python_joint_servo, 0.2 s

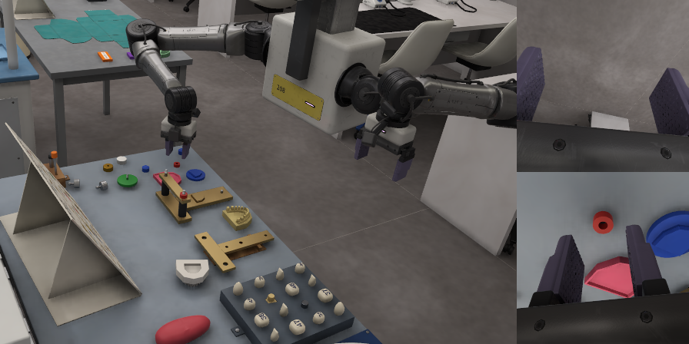R joints 81 49 -102 129 -107 79 47, 377 -186 53, 0 1 -100, -57 82 0, 40. L joints 19 108 -1 118 114 -97 26, 333 474 346, 0 0 -100, 0 -100 0, 94. Torso joints 345. Base. Camera 1318 1039 948, -63 -58 -52, -73 67 13
right.servo_j([1.413, 0.861, -1.776, 2.257, -1.864, 1.382, 0.823])
right.gripper.move(0.040)
left.servo_j([0.324, 1.892, -0.017, 2.055, 1.993, -1.701, 0.457])
left.gripper.move(0.094)
torso.move(0.345)
base.move(0.000, 0.000, 0.000)

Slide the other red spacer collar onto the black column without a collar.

right.servo_j([1.361, 0.852, -1.798, 2.226, -1.924, 1.352, 0.817])
